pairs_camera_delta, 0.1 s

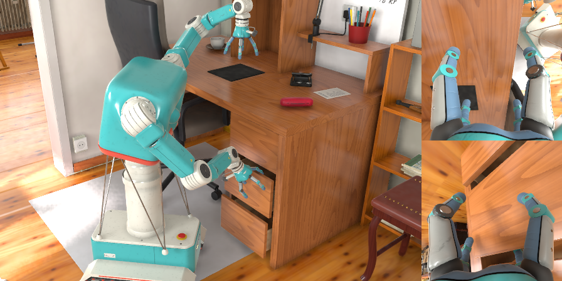R 193 200 2143, 56 63 53, 57 -76 30, 116, tips 0 -63 123, 62 0 123, 0 66 122, -62 0 123. L 141 -407 2208, -1 90 43, -13 43 -89, 126, tips 0 73 123, 73 0 123, 0 -73 123, -73 0 123. Camera 1548, 0 -90 -44

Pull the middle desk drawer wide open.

R: position x=-10 y=+5 z=-7 rotation rx=-1.5 ry=-0.5 rz=+2.1 grip=-13 thumb thumb_x=+0 thumb_y=+0 thumb_z=+0 index index_x=+1 index_y=+0 index_z=+0 middle middle_x=+0 middle_y=-5 middle_z=+1 ring ring_x=-1 ring_y=+0 ring_z=+0 | L: position x=+1 y=+0 z=+0
